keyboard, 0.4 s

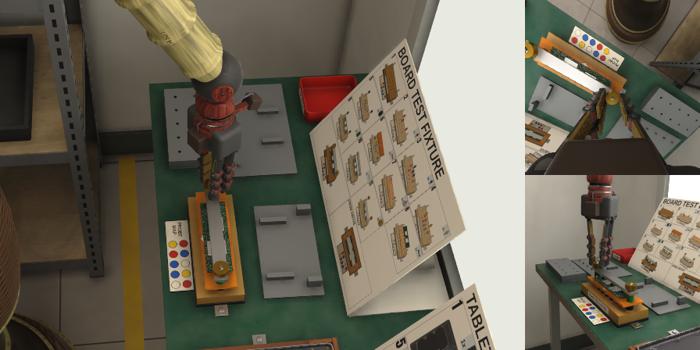R -5 1281 940, 0 100 0, -66 0 75, 26. Camera 1386, 5 80 60, 100 -7 0

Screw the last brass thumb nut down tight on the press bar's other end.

> r1 e8 x25
